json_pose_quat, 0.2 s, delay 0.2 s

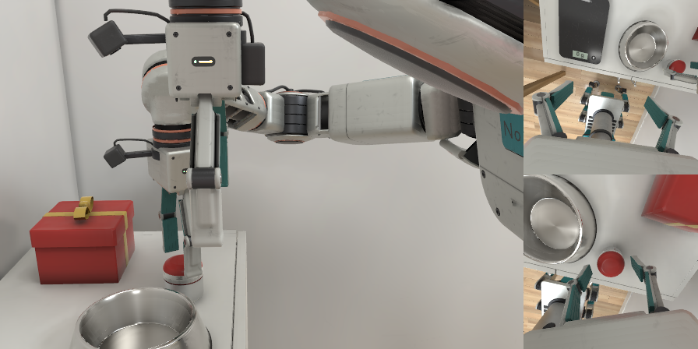R 596 -214 73, 1 0 -100, 47 -88 0, 86. L 523 36 242, 0 0 -100, 0 -100 0, 144. Camera 488 492 422, -3 -95 -30, -100 3 -1
{"right": {"position": [0.596, -0.214, 0.073], "rotation": [0.001, 0.971, 0.240, 0.002], "gripper": 0.086}, "left": {"position": [0.523, 0.036, 0.242], "rotation": [0.001, 1.000, 0.001, 0.000], "gripper": 0.144}}

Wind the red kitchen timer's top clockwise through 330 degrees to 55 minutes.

{"right": {"position": [0.596, -0.215, 0.150], "rotation": [0.001, 0.971, 0.240, 0.001]}, "left": {"position": [0.523, 0.036, 0.241]}}
